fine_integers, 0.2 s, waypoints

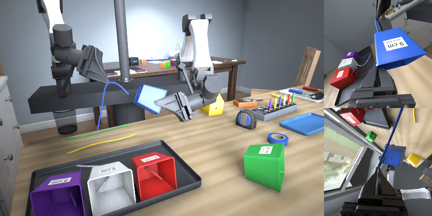R 419 -122 210, 53 81 -26, -82 40 -42, 2. L 470 38 136, 2 -97 -24, -93 7 -36, 1. Camera 1145 -143 364, -90 26 -34, 29 96 -3
41905,-12174,20967,-12231,13918,3833,226,47037,3810,13583,11601,-16894,13381,101

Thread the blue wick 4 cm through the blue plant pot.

41903,-12177,20977,-12239,13943,3832,0,46747,3903,13464,11464,-16726,13291,0
